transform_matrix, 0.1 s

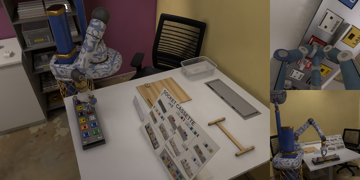R 97 -403 82, 7 3 -100, -90 -44 -8, 4, tips 0 -13 146, 7 6 144, -5 6 145. Base. Camera 489 -1253 962, -10 76 -64, 99 11 -2
matrix: 0.438 -0.896 0.070 0.097 -0.899 -0.437 0.034 -0.403 0.000 -0.077 -0.997 0.082; gripper: 0.004; thumb: 0.000 -0.013 0.146; index: 0.007 0.006 0.144; middle: -0.005 0.006 0.145
base: 0.000 0.000 0.000

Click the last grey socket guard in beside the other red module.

matrix: 0.435 -0.898 0.070 0.097 -0.900 -0.434 0.033 -0.402 0.001 -0.078 -0.997 0.078; gripper: 0.000; thumb: 0.000 0.000 0.139; index: -0.003 -0.002 0.137; middle: 0.006 -0.004 0.136
